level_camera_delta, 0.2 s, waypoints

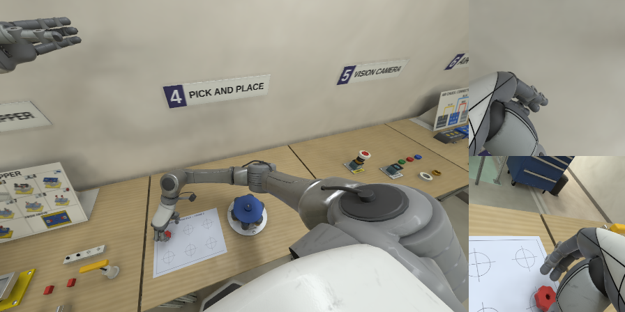R -265 693 246, 0 100 0, -48 0 -88, 53, tips 13 17 134, 26 85 135, 7 86 135, -11 43 71. L -381 48 436, 90 -9 43, 43 -1 -90, 104, tips 9 10 133, 25 -112 135, 7 -113 135, -11 -113 131. Camera 761, 0 71 70, 100 0 0

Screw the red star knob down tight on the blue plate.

R473507492500494500499t500500500i500500500r500501500 L500500500500500500500
